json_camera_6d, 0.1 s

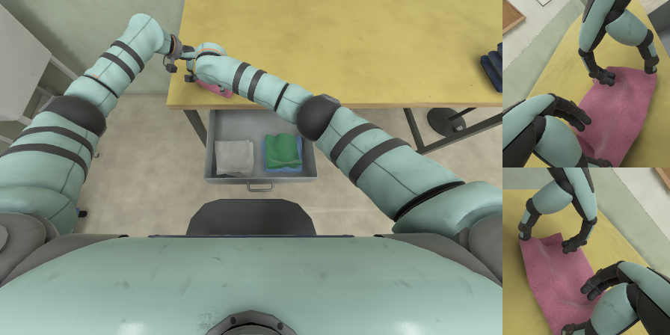R -97 -301 608, 1 26 97, 11 -96 25, 44, tips 13 11 104, 17 68 105, 3 68 105. L -182 -350 625, 5 28 96, -79 60 -13, 50, tips 12 -8 104, 18 -70 105, 4 -71 105. Base. Head 0 63. Camera 1322, 0 -32 -95
{"right": {"position": [-0.097, -0.301, 0.608], "rotation": [-0.994, -0.107, 0.037, 0.113, -0.961, 0.253], "gripper": 0.044, "thumb": [0.013, 0.011, 0.104], "index": [0.017, 0.068, 0.105], "middle": [0.003, 0.068, 0.105]}, "left": {"position": [-0.182, -0.350, 0.625], "rotation": [0.608, 0.752, -0.255, -0.792, 0.595, -0.135], "gripper": 0.050, "thumb": [0.012, -0.008, 0.104], "index": [0.018, -0.070, 0.105], "middle": [0.004, -0.071, 0.105]}, "base": [0.000, 0.000, 0.000], "head": [-0.001, 1.100]}

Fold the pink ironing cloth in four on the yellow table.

{"right": {"position": [-0.099, -0.293, 0.622], "rotation": [-0.994, -0.107, 0.037, 0.113, -0.961, 0.253], "gripper": 0.044, "thumb": [0.013, 0.011, 0.104], "index": [0.017, 0.067, 0.105], "middle": [0.003, 0.068, 0.105]}, "left": {"position": [-0.181, -0.343, 0.638], "rotation": [0.608, 0.752, -0.255, -0.792, 0.595, -0.135], "gripper": 0.050, "thumb": [0.013, -0.008, 0.104], "index": [0.018, -0.071, 0.105], "middle": [0.004, -0.071, 0.105]}, "base": [0.000, 0.000, 0.000], "head": [-0.002, 1.099]}
